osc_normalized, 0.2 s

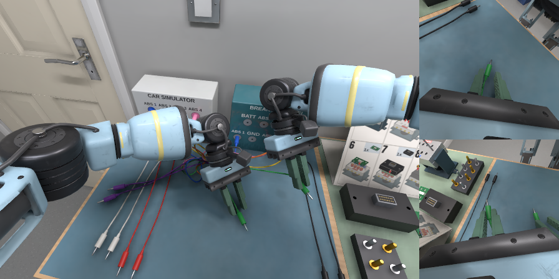R 446 -212 114, -61 -27 -74, -39 92 -1, 11. L 423 -70 36, -59 -32 -74, -47 88 -1, 23. Base. Head 0 46. Camera 193 0 515, 70 0 -72, 0 -100 0

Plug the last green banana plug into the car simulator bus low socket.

[0.000, 0.000, 0.000, 0.000, 0.000, 0.000, 1.00, -0.051, -0.040, -0.074, 0.012, 0.002, -0.117, 0.58, 0.000, 0.000, 0.000, 0.000, 0.000]
